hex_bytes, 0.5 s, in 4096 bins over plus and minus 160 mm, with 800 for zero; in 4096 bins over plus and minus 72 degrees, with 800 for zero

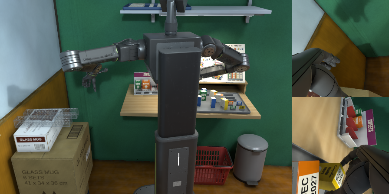R 301 728 1798, 26 87 42, -85 0 53, 38, tips 13 4 105, 12 73 105, 5 36 62, -9 33 56, -18 33 50. L -352 620 1573, 0 100 0, 60 0 -80, 81, tips 13 10 103, 18 -89 104, 3 -90 105, -11 -90 102, -24 -88 86. Base. Camera 802, 0 40 92, 100 0 0

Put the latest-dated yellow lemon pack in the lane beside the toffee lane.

800800800800800800A757FF8758008007CB800800800800800800800800800800800800800800800800000800800800800800800800800800800800800800800800800800800
